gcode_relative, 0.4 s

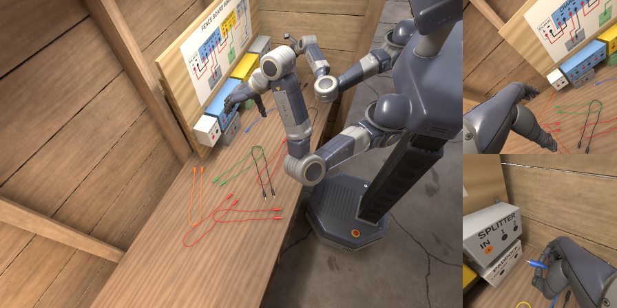R 590 -360 197, 50 9 -86, 17 -99 0, 1, tips 18 34 106, 18 57 108, 6 45 63, -10 43 56, -22 42 51. L 491 332 481, 0 0 -100, -100 0 0, 96, tips 15 12 123, 21 -106 124, 4 -106 125, -13 -107 122, -28 -104 102. Base. Camera 201 833 1047, 37 -46 -81, -88 -44 -16

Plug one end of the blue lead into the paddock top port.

T1 G91 G1 X11.4 Y-42.3 Z-98.4 A-0.3 B0.1 C-7.1 S0.0
T1 M100 (thumb) 0.6 4.2 -2.2
T1 M100 (index) 0.9 -4.3 -2.5
